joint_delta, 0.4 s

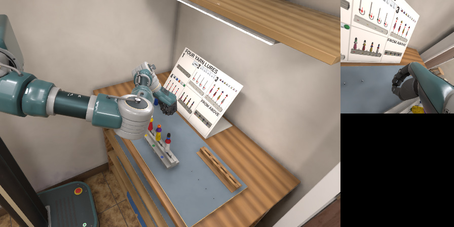R joints 76 26 -93 92 39 -90 104, 605 -62 113, 2 -2 -100, 84 -55 2, 4, tips 15 36 124, 24 55 125, 6 56 125, -10 43 56, -22 42 51. Torso joints 738. Camera 239 -706 750, 39 65 -66, 89 -44 10

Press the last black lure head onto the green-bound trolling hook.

R539657488661505601365496t499511497i499495498m500494497r500500500l500500500 T498
